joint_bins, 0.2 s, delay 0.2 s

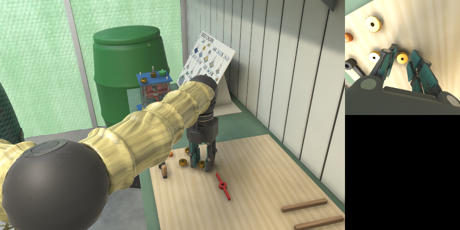R joints 113 53 65 106 -78 -81 6, 724 -284 30, 0 0 -100, 68 -73 0, 34. Torso joints 527. Base. Camera 445 -900 555, 26 84 -47, 94 -33 -6

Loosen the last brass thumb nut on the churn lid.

131 128 128 128 130 126 135 81 128 128 128 128
